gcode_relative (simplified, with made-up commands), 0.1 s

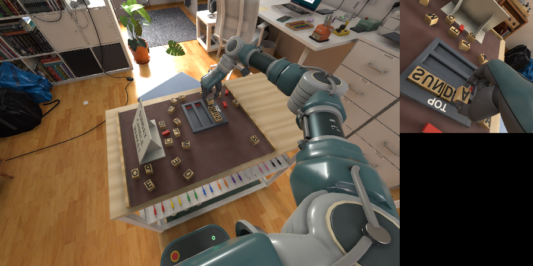R 603 -268 66, 0 0 -100, 0 100 0, 14, tips 15 28 124, 15 67 125, 6 45 63, -10 42 56, -22 42 51. Base. Camera 122 -31 549, 54 -21 -81, -36 -93 0

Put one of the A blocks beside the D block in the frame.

G91 G1 X0.1 Y-0.5 Z-5.3 A-0.2 B0.1 C-0.2 S0.0
